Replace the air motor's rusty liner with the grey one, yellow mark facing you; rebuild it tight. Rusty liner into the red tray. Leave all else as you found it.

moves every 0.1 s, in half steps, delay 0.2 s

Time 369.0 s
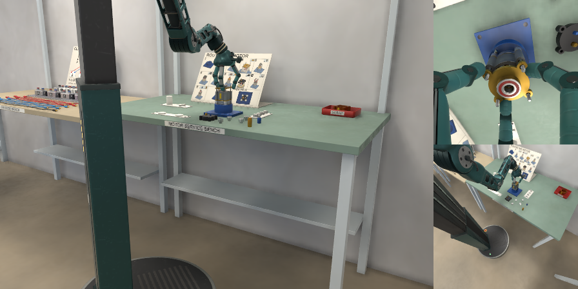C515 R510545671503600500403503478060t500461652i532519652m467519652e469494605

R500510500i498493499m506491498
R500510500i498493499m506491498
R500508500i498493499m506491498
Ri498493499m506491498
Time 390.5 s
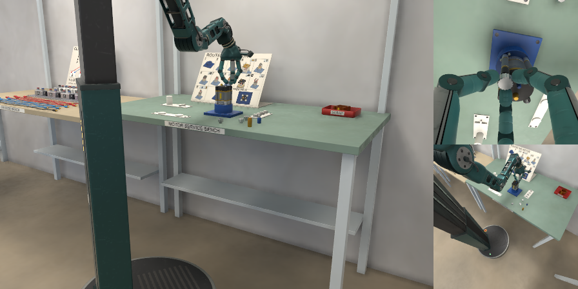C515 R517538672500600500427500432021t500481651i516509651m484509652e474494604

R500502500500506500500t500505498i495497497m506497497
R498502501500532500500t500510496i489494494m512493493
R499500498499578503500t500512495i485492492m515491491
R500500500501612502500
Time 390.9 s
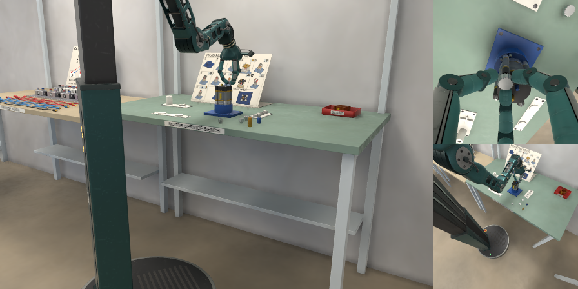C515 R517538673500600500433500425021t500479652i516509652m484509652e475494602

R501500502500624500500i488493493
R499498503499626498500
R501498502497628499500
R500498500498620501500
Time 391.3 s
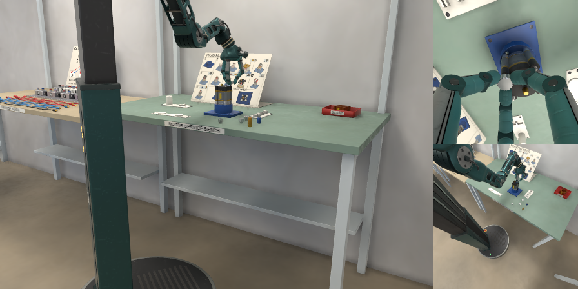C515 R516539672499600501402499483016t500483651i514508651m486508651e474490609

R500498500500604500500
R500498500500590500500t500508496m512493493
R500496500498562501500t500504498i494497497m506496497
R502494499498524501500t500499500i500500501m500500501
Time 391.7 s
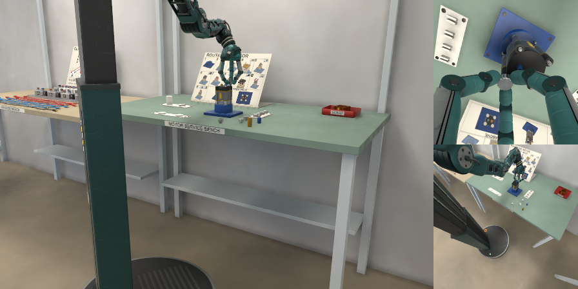C515 R516539673500600501426500567016t500483651i514508651m486508651e478476622

R500494500500476500500i501500500m499500500
R500496500502432499500t500499500
R497498499501404502500i499500499
R499498498500388500500
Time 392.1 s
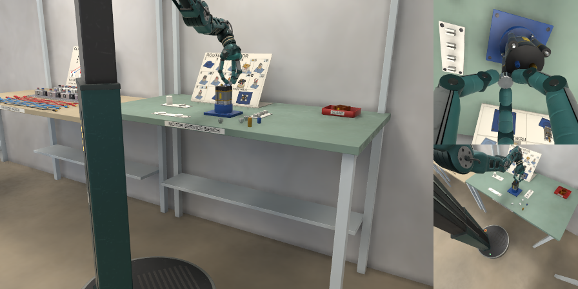C515 R517538673500600500430500571020t500481651i516509652m485509652e480470626

R501500497500378500500
R501504497500374500500
R501506497500374500500i499500499
R499504498502374499500
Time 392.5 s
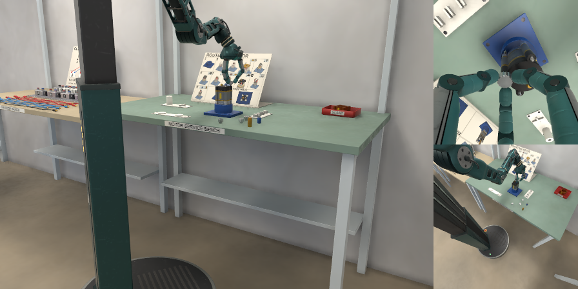C515 R516538673499600500401499510020t500480651i516509651m485509651e474486614

R502502499502386499500t500501501i502501501m501500501
R502500499502432499500t500498501m498501501
R502500499502478499500t500503499i495497498m505497498
R500502500500504500500t500509496i487493494m512493494
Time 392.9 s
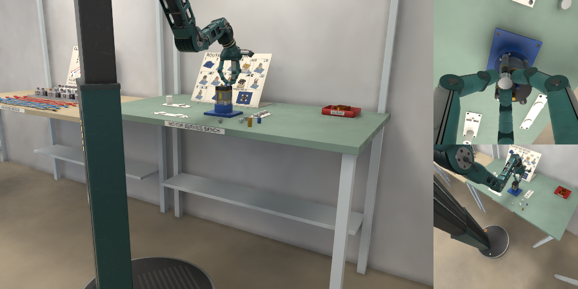C515 R517538673500600500432500426021t500481652i517510652m485509652e475494603

R500502500500518500500t500512495i484491492m516491492
R500500500500558500500t500508497i488493494m512493493
R500500500500600500500t500508496i487493493m513493493
R500500500500622500500
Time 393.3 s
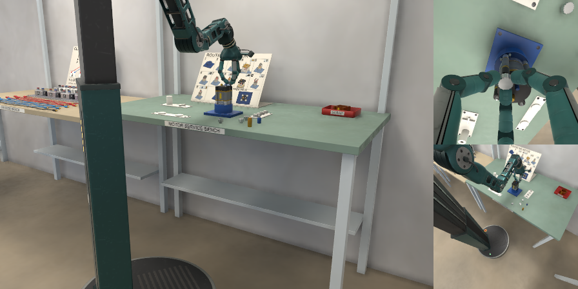C515 R516538672500600500428500430016t500483651i514508651m486508651e475494602

R500500500500628500500t500510496i486492493m514492492
R500500500500628500500
R500500500498624501500
R500500500498608501500
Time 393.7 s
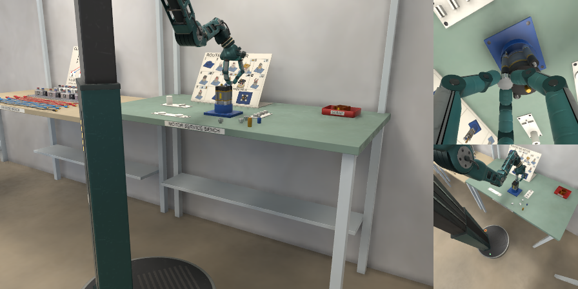C515 R516538673500600501400500508016t500483651i514508651m486508651e474489611

R500500500498594501500
R500500500500578500500
R500500500500546500500
R499500498500516500500
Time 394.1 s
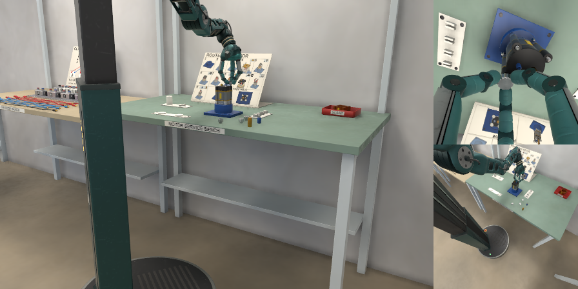C515 R517538673500600500432500573016t500483651i514508651m486508651e479474624

R499500498500502500500
hold
hold
R500498500500494500500t500506497i491495495m510495495
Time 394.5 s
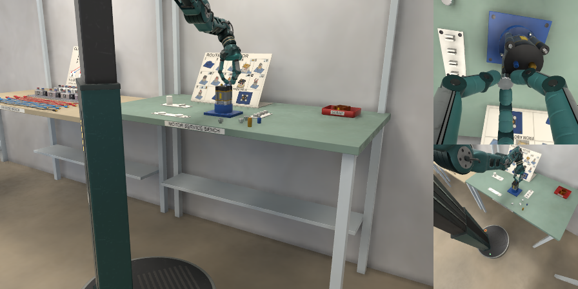C515 R517538673500600500442500582016t500483651i514508651m486508651e481467627

R500496500500482500500t500501499i498499499m502499499
R500496500500452500500t500499500i501500500m499500500
R500496500500420500500t500499500i501501500m499501500
R499498498500398500500t500499500i501501500m498501500
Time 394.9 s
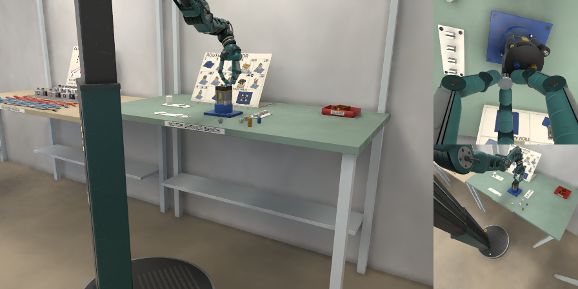C515 R517538673500600500435500576018t500482651i515509652m486508652e481469626

R499498498500384500500
R499502498502376499500
R499504498502374499500
R501504497500374500500
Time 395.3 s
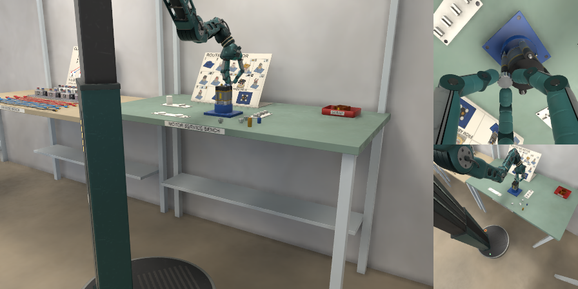C515 R516538673499600500401499513021t500480652i516509652m484509652e475484616

R502502499500374500500
R502500499502404499500t500499501m500500501
R502500499504452499500t500503499i496498498m504498498
R500500500502490499500t500508497i489494495m510494495
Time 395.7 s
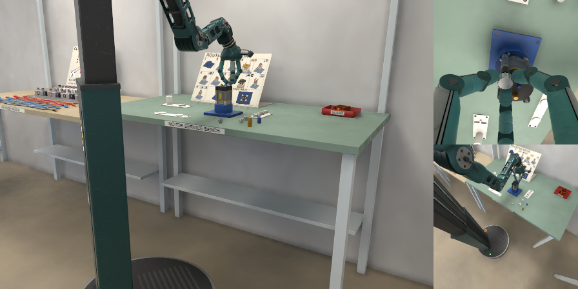C515 R516538673500600499427499432022t500480652i516510652m484509652e474493604

R500502500500506500500t500512495i484491492m515491492
R500500500498534501500
R500500500499578503500
R498500501500612500500
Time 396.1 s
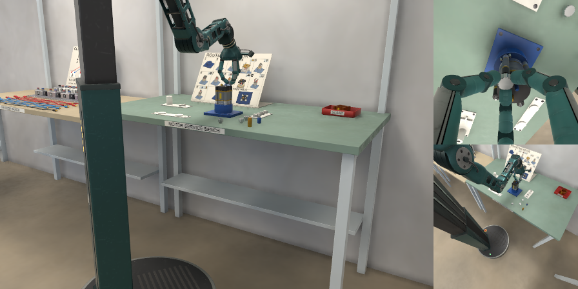C515 R517538672500600500432500426016t500483651i514508651m486508651e475495602

R498500501500624500500
R498500501499626498500
R498500501498628501500
R500500500498620501500
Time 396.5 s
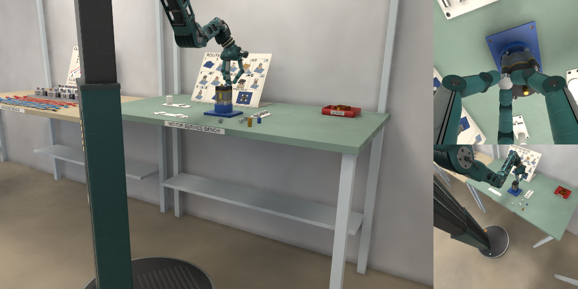C515 R517538672499600501400499494016t500483651i514508651m486508651e474490609

R500500500498604501500
R500500500498592501500i487493493
R500498500498564501500t500504498i494496497m506496497
R500496500498524501500t500499500i499500500m500500501
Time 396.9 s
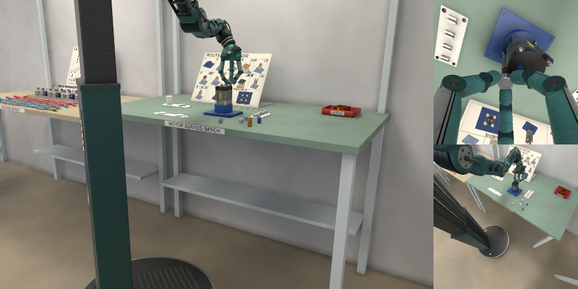C515 R517538673500600501425500567016t500483651i514508651m486508651e478476622

R500496500500474500500i501500500m499500500
R498496501500432500500t500499500i501501500m499501500
R497498499500404500500i500500499m499501499
R499500498500388500500
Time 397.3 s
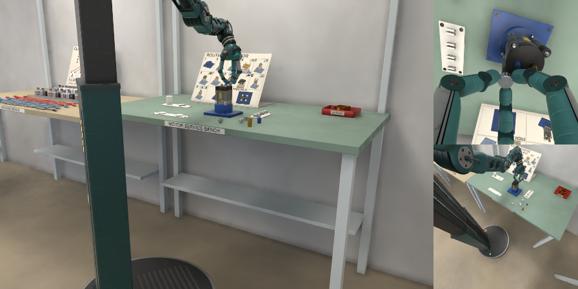C515 R517538673500600500430500571019t500481651i516509652m485509652e480470626

R499502498500380500500
R499504498500376500500
R501504497500374500500
R501504497500374500500
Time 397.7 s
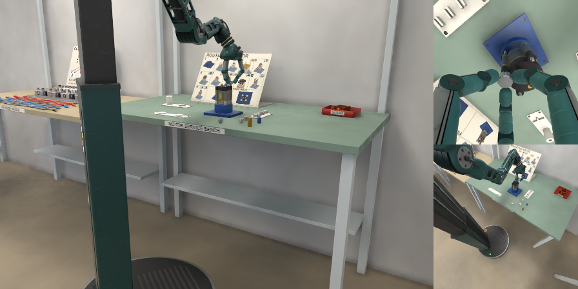C515 R516538673500600500400500500021t500481652i516509651m484509651e474486614

R502502499502386499500t500498501i502501502m500500502
R502500499502430499500i502501501m501499501
R502500499502478499500m500500501
R500500500500502500500t500506498i493496497m505497497
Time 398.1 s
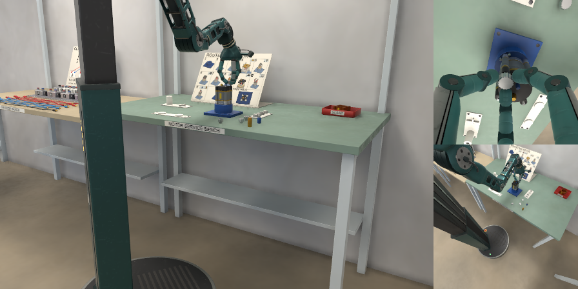C515 R517538673500600500432500427022t500480652i517510652m484509652e475494603

R500500500500518500500t500511496i487493494m511493494
R499500498500560500500t500513494i484491491m515491491
R499500498500600500500t500508497i488493494m512493494
R498500501500622500500t500508496i488493494m512493493
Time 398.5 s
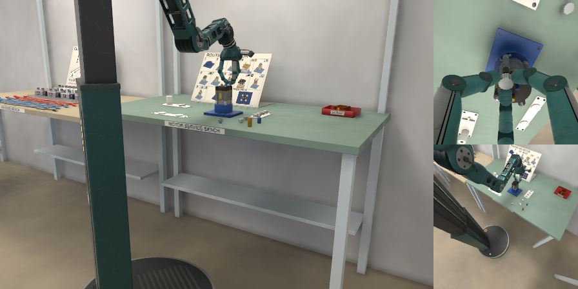C515 R517538673500600500428500430017t500483651i515509651m486508651e475494602

R498500501500626500500t500510495i487492492m513492492
R498500501498628501500
R498498501498624501500i487492493
R498498501498610501500
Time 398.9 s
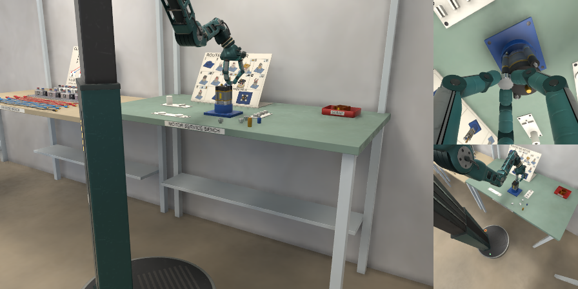C515 R517539672500600501400500507016t500483651i514508651m486508651e474489611

R498498501498596501500
R498498501498578501500
R498498501498546501500
hold
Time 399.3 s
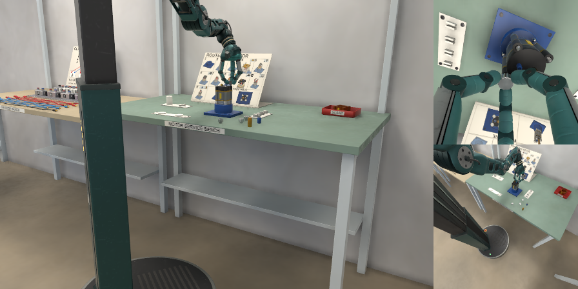C515 R517538672500600500432500573016t500483651i514508651m486508651e479474623

hold
R498496501500494500500t500509496i488493494m512493494
R498494501500484500500t500504498i494497497m505497497
R498494501500452500500t500499500i500500499m500500499
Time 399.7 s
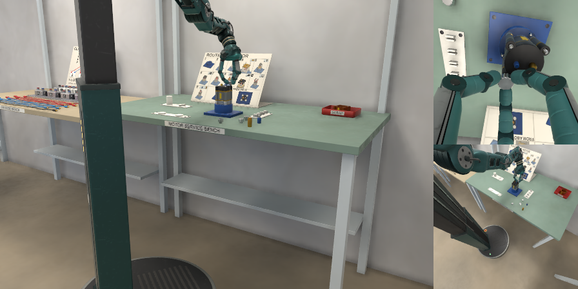C515 R517538672500600500442500581016t500483651i514508651m486508651e481467628

R498496501501420502500t500499500i501500500m499500500
R499496498500398500500t500499500i501500500m499501500
R499498496502386499500
R499502496502376499500
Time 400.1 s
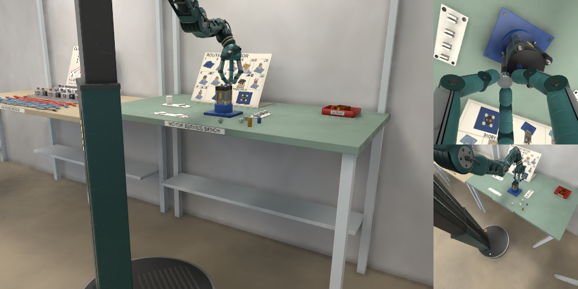C515 R516538673499600500420500559019t500481652i516509651m485508651e478476622

R501506497500374500500t500501499
R502506499500374500500
R502504499500374500500
R502500499502402499500t500498501i498499501m502499501
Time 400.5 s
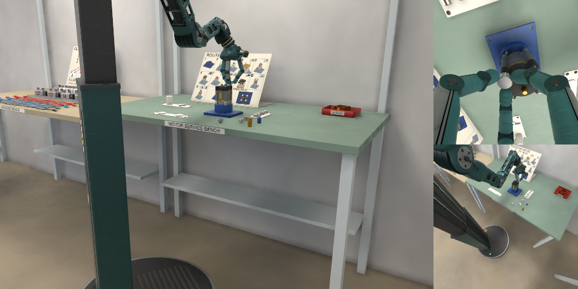C515 R516538673499600499405499469021t500481651i516509651m484509651e474490609

Rt500502500i496498499m504498499
Rt500507498i490494495m510494495
R500500500500506500500t500511495i485492491m514492491
R500500500500534500500
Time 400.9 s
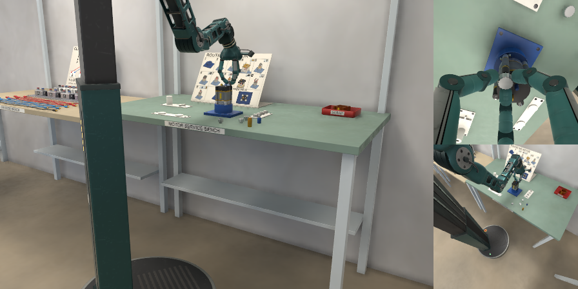C515 R516538673500600500435500424019t500481651i515509652m485509652e475494602

R500500500500578500500m513493493
R500500500500612500500
R500500500500624500500
R500500500500626500500
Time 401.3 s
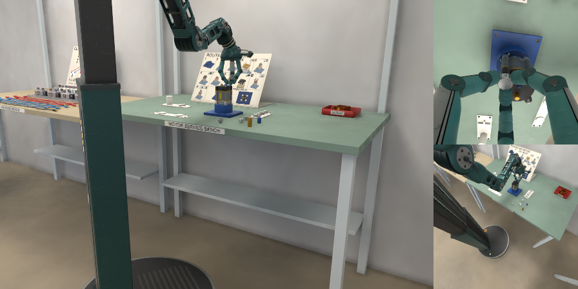C515 R516538673500600500412500452016t500483651i514508651m486508651e474493604

R500500500500626500500
R500498500498618501500
R500498500498604501500
R500498500498592501500t500508496i488493493m512493493
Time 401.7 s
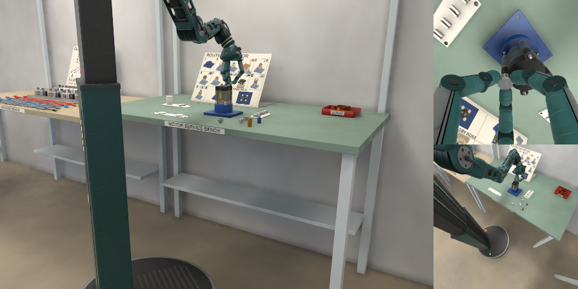C515 R516539673500600501407499537016t500483651i514508651m486508651e475484616

R499496498500562500500t500504498i494497497m506497497
R499494498500522500500t500499500i499500500m500500501
R499494498500474500500i501500500m499500500
R500496500500432500500
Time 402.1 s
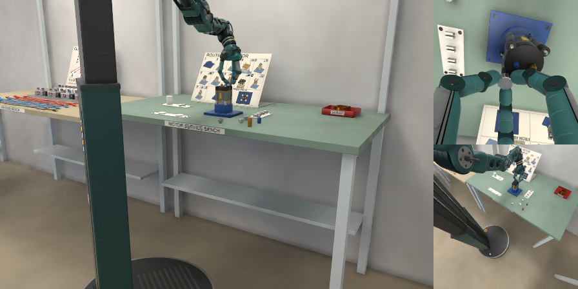C515 R517538673500600500440500580017t500482651i514508651m486508651e480469626

R499498498500406500500m500500499
R499500498500390500500
R499502498500378500500
R499504498500374500500
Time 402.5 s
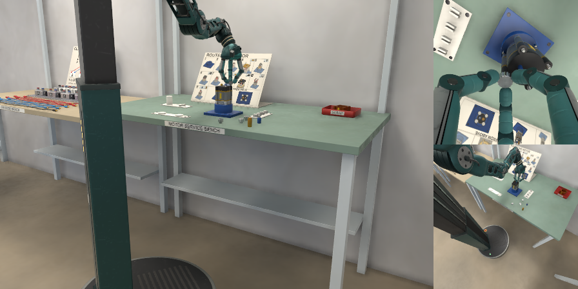C515 R516537673499600500409499542020t500481651i516509651m485509651e477478620

R501504497502374499500
R501504497502374499500
R502502499502386499500t500497501i502501501m500500501
R500500500502432499500t500500501i499499500m501499500
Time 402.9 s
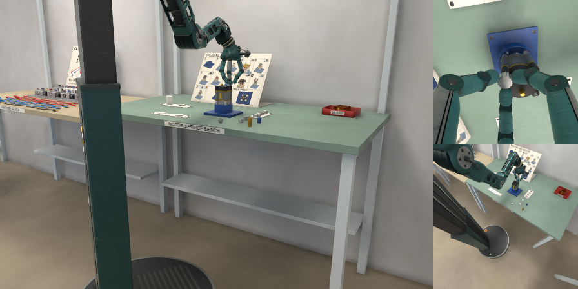C515 R516538673499600500410499457020t500481651i516509651m485509651e474491607

R501500502502478499500t500505498i492495496m507496496
R500502500500502500500t500511495i486492492m513492492
R500500500500518500500t500510495i486492492m513492492
R500500500500560500500m513493494
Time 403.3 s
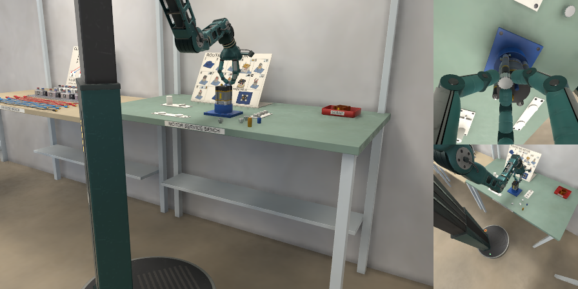C515 R516538673500600500435500424019t500481651i515509651m486508651e475495602

R500500500500600500500t500508497
R500500500500622500500
R500500500498626501500m512493493
R500500500498626501500
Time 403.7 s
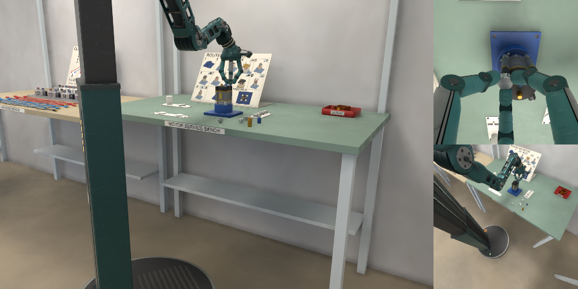C515 R516538673500600500407500464016t500483651i514508650m487508651e474493605

R500500500500624500500
R500498500499610498500
R500498500497596499500
R500498500498578501500
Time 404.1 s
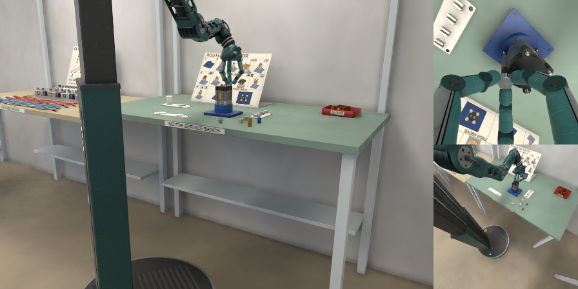C515 R516538673499600501408499539016t500483651i514508650m487508650e476482618

R499498498500546500500
hold
R499498498500502500500
Ri488493494
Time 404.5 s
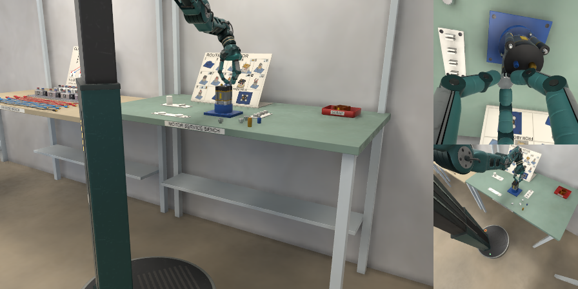C515 R517538673500600500441500581016t500483651i514508651m487508650e481467627

Rt500506497i489494495m510494495
R500498500501498502500t500503498i494497497m506497497
R500496500501492502500t500501499i498499499m502499499
R499496498500478500500t500499500i501500500m499500500
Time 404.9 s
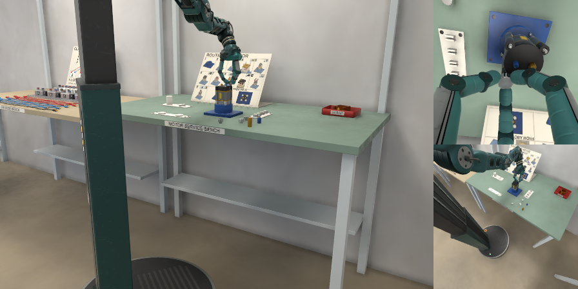C515 R517538673500600500442500581016t500483651i514508651m486508651e481467627

R499496498500446500500
R498498501500416500500
R499500498500394500500
R499500498502382499500
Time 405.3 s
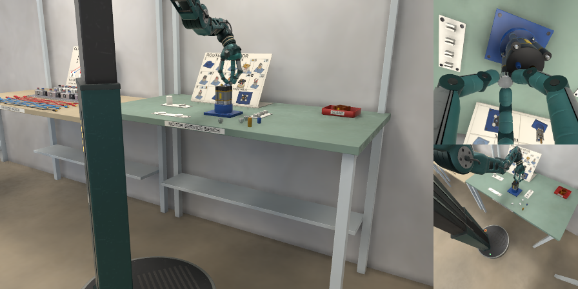C515 R517538673499600500423500564020t500481651i516509651m485509651e479473624

R499502498502376499500i499500499
R501504497502374499500
R501504497500374500500
R502502499499376498500t500498501i503502501m498501501
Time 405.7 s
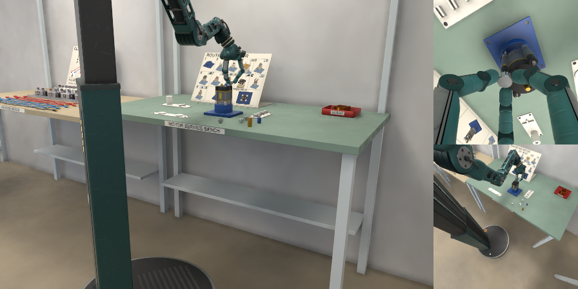C515 R516538673499600500401499486020t500481651i516509651m485509651e474488612

R503500501501412497500t500501500i498499500m502499500
Rt500506498i491495496m509495496
R499500498501496502500t500511495i485491492m515491492
R500500500501508502500
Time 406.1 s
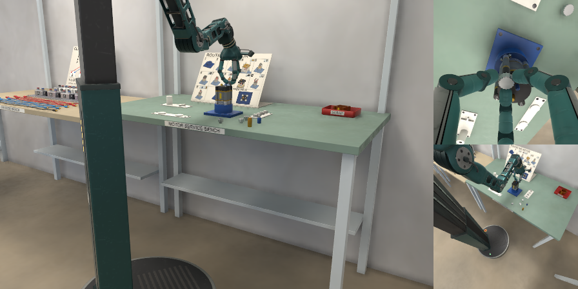C515 R517538673501600500434500425020t500481651i516509651m485509652e475494603

R500500500501542502500
R499500498500586500500
R500500500500616500500
R498500501498626501500
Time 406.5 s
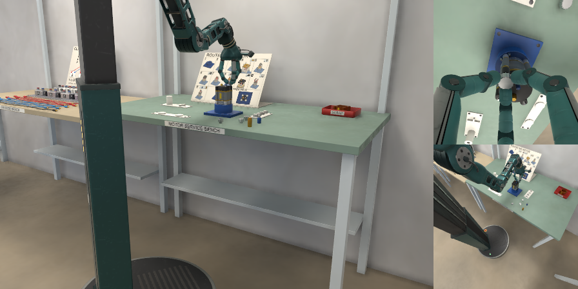C515 R517538672499600500421500438016t500483650i514508651m486508651e475494603

R498500501498626501500
R498500501499626498500
R498500501499616498500
R498500501498602501500
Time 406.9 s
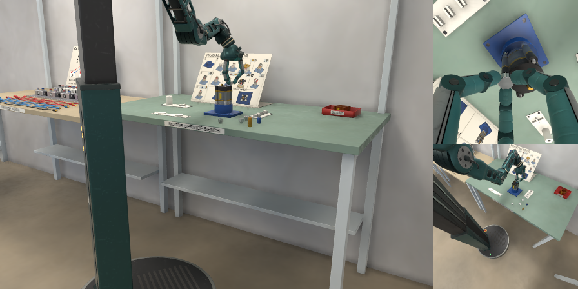C515 R517538672499600501402499520016t500483650i514508651m486508651e475487613

R500500500499588503500t500506497i489494495m511494494
R500496500498554501500t500503499i496497498m505497498
R498494501500514500500t500499500i501500500m499500500
R498496501500464500500
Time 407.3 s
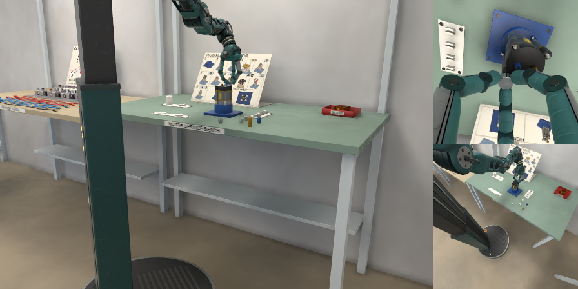C515 R517538672500600500433500574016t500483650i514508651m486508651e480471625

R498496501500426500500
R499498498500400500500
R499500498500386500500
R499502498500378500500
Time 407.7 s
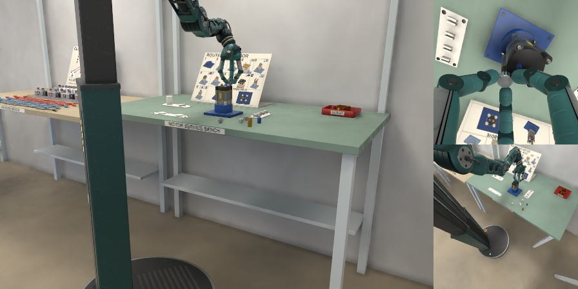C515 R516538673500600500417500555020t500481651i516509651m485508651e478475623

R499504498500376500500
R501504497502374499500t500502499
R502504499502374499500
R502502499502394499500t500500501i498499499m502499499
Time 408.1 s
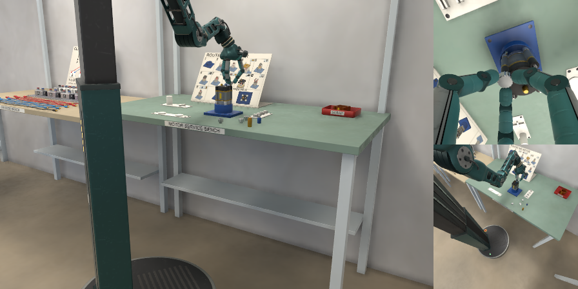C515 R516538673499600499404499474020t500481651i516509651m485508651e474489610

R502500499502442499500t500504499i492495497m508495497
R502500499500484500500t500509496i486492493m514492493
R501500502500504500500
R501500502500526500500
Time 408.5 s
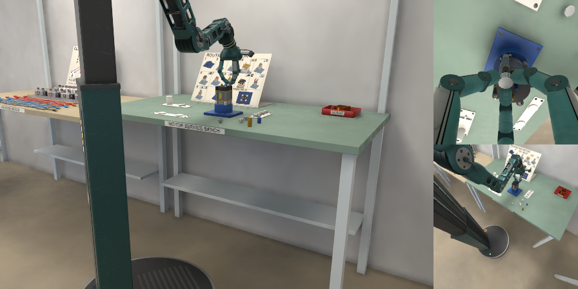C515 R516538672500600500435500424017t500482651i515509651m486508651e475494602

R500500500500568500500m512493493
R500500500500606500500
R500500500498624501500
R500500500498628501500
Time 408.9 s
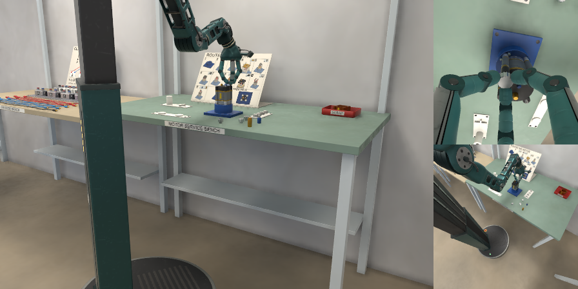C515 R516538672500600500415500448016t500482650i515508651m487507651e474494604

R500500500499628498500
R500500500499622498500
R501500497499606498500
R499500498498594501500
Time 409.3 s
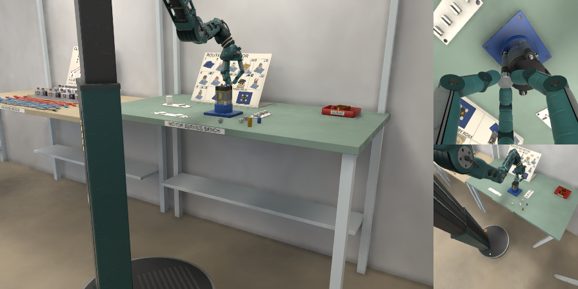C515 R516538673500600501406500534016t500482650i514508651m487507651e475485615

R499498498498572501500
R499498498498538501500
R499498498500512500500
hold
